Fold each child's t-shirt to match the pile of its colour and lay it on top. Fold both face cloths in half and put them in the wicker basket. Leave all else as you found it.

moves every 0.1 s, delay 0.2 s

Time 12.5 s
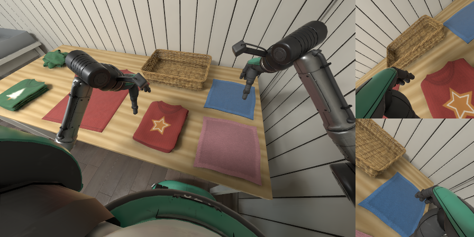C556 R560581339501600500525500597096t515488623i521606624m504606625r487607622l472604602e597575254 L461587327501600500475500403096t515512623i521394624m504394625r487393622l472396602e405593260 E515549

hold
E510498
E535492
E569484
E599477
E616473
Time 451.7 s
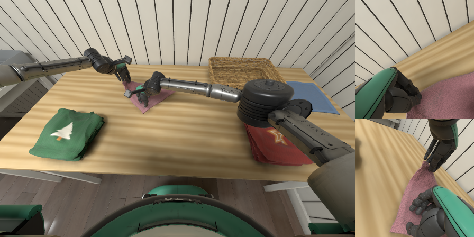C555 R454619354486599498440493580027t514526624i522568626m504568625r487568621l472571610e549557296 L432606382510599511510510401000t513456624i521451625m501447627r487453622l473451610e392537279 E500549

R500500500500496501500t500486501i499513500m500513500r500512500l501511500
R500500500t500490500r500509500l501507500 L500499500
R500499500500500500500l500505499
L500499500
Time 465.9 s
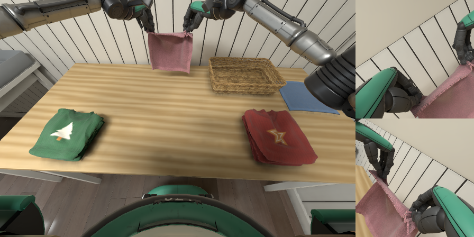C555 R509553399464588531449453572000t514552619i521560626m504553623r488552622l473554609e580538295 L470553399521588543482547413000t514455624i521450625m501447628r487453622l473451610e405524288 E500549

hold
hold
hold
hold
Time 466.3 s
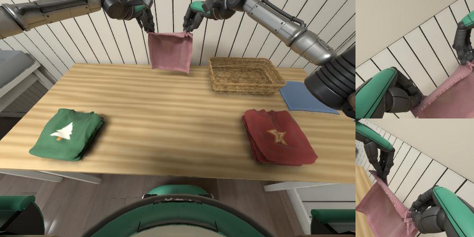C555 R509553399464588531449453572000t514552619i521560626m504553623r488552622l473554609e580538295 L470553399521588543482547413000t514455624i521450625m501447628r487453622l473451610e405524288 E500549

hold
hold
hold
hold
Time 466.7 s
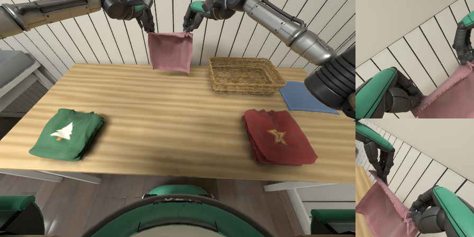C555 R509553399464588531449453572000t514552619i521560626m504553623r488552622l473554609e580538295 L470553399521588543482547413000t514455624i521450625m501447628r487453622l473451610e405524288 E500549

hold
hold
hold
hold
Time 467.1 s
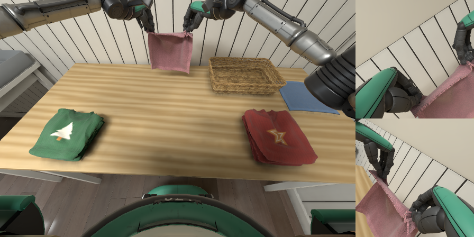C555 R509553399464588531449453572000t514552619i521560626m504553623r488552622l473554609e580538295 L470553399521588543482547413000t514455624i521450625m501447628r487453622l473451610e405524288 E500549

hold
R501504501 L499506502
R501510504 L499511504501500500500
R502515506500501501500 L499516505
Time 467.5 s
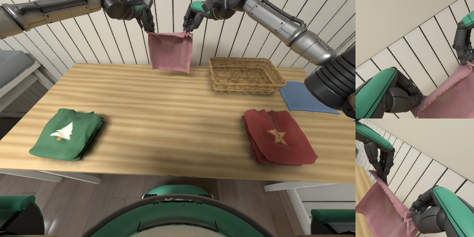C555 R509553399464588531449453572000t514552619i521560626m504553623r488552622l473554609e580539295 L470553399521588543482547413000t514455624i521450625m501447628r487453622l473451610e405524288 E500549

R502518507 L499518507
R503519507501500500500 L500519507
R503521506501500500500 L499520507
R502520505 L499521505501500500500e504508503
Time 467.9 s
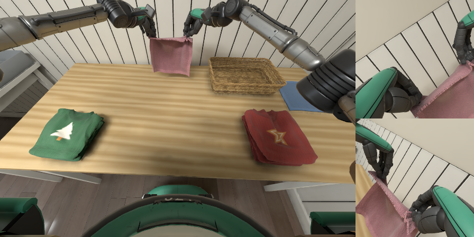C555 R510560402463587532449453572000t514552619i521560626m504553623r488552622l473554609e578543296 L471560402521587544482548414000t514455624i521450625m501447628r487453622l473451610e407528290 E500549

R502519503 L499520503
R502518500 L499519499499499500500
R502518496499500499500 L499518496498499501500
R502516492498500499500 L499517492498500501500
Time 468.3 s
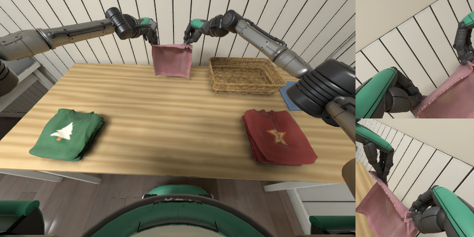C555 R511569404463587532450452572000t514552619i521560626m504553623r488552622l473554609e576547296 L472569404522587544483548414000t514455624i521450625m501447628r487453622l473451610e409531291 E500549

R502516488498500498500 L499517488498500501500
R502516486498500498500 L498517486498499501500
R501515484e516501493 L499517484497499501500
R501516482498500499500 L499517482497500501500
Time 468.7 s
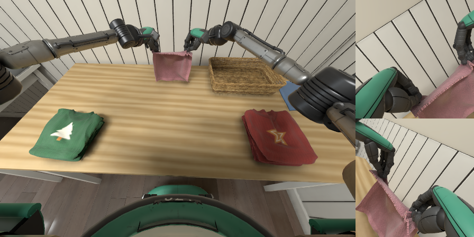C555 R511576399465589530448455573000t514552619i521560626m504553623r488552622l473554609e580549294 L472576399521588542482545413000t514455624i521450625m501447628r487453622l473451610e407535290 E500549

R502515481498500498500 L499516481497500501500
R502516481498500498500 L499517481
R501516481498500499500 L498517482498499501500
R501517481497499498500 L498518482497499501500e492502495
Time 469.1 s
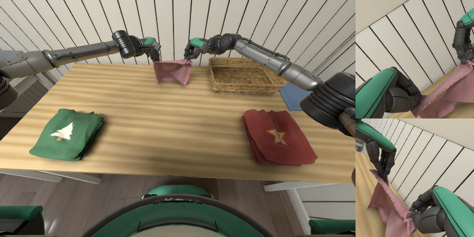C555 R512583392467590528448458574000t514552619i521560626m504553623r488552622l473554609e586550291 L473583392520590539482542411000t514455624i521450625m501447628r487453622l473451610e403538288 E500549

R502517482497499497500 L499517482496500501500e493500496
R502517482496500497500 L499517482496500502500
R501517481496500498500 L499518481496500502500
R501517480497499498500 L499518481496500501500
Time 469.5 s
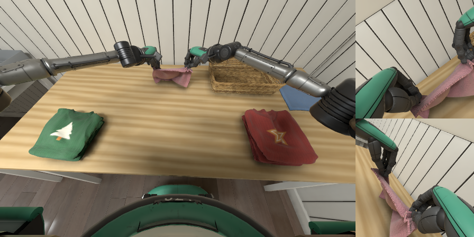C555 R512589384469592524446463575000t514552619i521561626m504553623r488552622l473554609e591551288 L473589384518592535482538409000t514455624i521450625m501447628r487453622l473451610e400539285 E500549

R501518480497499497500 L499519480496500501500
R501517480496500497500 L499519479496500501500
R501517479496500497500e508499493 L499518479496500501500
R501517479497500497500e508499493 L499517479496500501500
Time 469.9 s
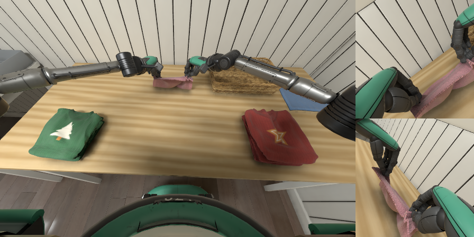C555 R513597376472594519444468577000t514553619i521561626m504553623r488552622l473554609e595553285 L474597376518594530482533408000t514455624i521450625m501447628r487453622l473451610e397541283 E500549

R501516479497499497500 L499516479496500502500
R501516478496499498500 L498517479496500502500
R501514479496500498500 L498516480496499501500
R500514479496500497500 L498515479496499501500
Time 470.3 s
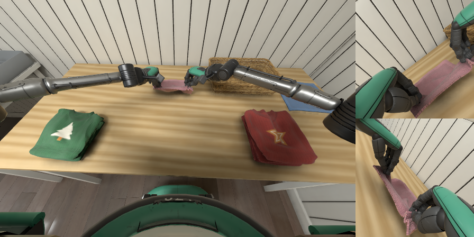C555 R513604367475596515442473577000t514553619i521561626m504553623r488552622l473554609e598554282 L474604367516595525481528406000t514455624i521450625m501447628r487453622l473451610e395544281 E500549

R500514479497500497500 L498514479496500501500
R500513478497500497500 L498513478496500501500
R500513477497499497500 L498513477496500501500e494500495
R500512477497499497500 L498513477496500501500
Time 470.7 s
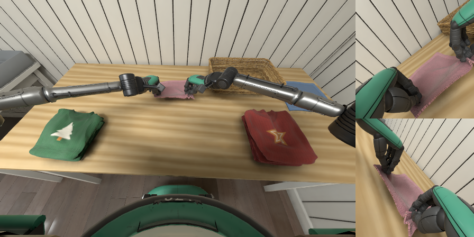C555 R513610358479597510442479578000t514553619i521561626m504553623r488552622l473554609e600556279 L474610359515597520481523405000t514455624i521450625m501447628r487453622l473451610e393546279 E500549

R500511477496500498500 L499512478497500501500
R500510478496500498500 L498511479497500501500
R500510480497499497500e504499496 L498511480496500502500
R500510482497499497500e503498498 L498510482496500502500
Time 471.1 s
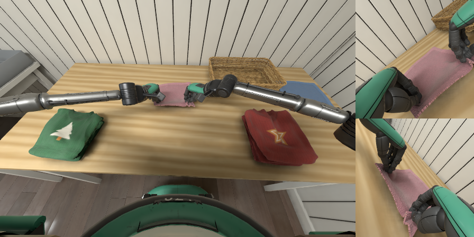C555 R513615349482598506440484579000t514553619i521561626m504553623r488552622l473554609e603557276 L474615349515598516481519404000t514455624i521450625m501447628r487453622l473451610e391547276 E500549

R501509484497500497500 L498509484496499501500
R500508486497500498500 L498509486496499501500
R500507488497500498500 L498507488497500501500
R500507489497500498500 L498507489497501501500
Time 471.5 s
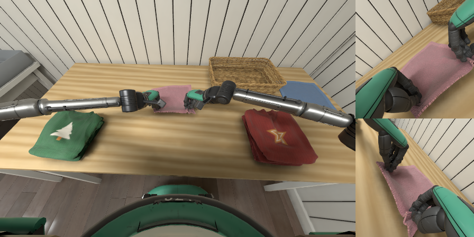C555 R513618342485599502439489579000t514553619i521561626m504553623r488552622l473554609e604557275 L474618342513598511482514403000t514455624i521450625m501447628r487453622l473451610e390548275 E500549

R501506490498500498500 L498507490496501501500
R501505491498500498500 L498506491496500501500
R501504493498500498500 L498504493497500501500
R500503496 L498502496498500501500
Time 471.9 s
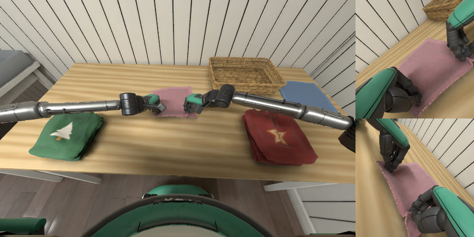C555 R513621338487599499439493579000t514553619i521561626m504553623r488552622l473554609e604557275 L474621339512599507481509402000t514455624i521450625m501447628r487453622l473451610e390548275 E500549

L498501498
hold
R501500499
Lt506467482i498519491
L498500498t504476488i499513494m504511494r500497500l499498500
L498500497t502491496i499506498m503506496r500496500l499496500
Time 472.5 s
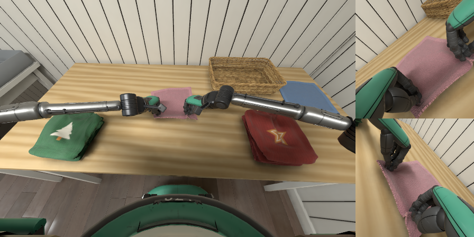C555 R513621338488599498439494579000t514553619i521561626m504553623r488552622l473554609e604557275 L474621338512599505481507402000t514455624i521449625m501447628r487453622l473451610e390548275 E500549

L498500496t500508500i500492501m503496498r501494498l500491500
L498500496t499504500i499499499m502501497r500496500l500496500
L498499496t499511500i499493500m502496497r500492500l501495500
L498499496t497509501i499499499m501499498r500496501l500498500
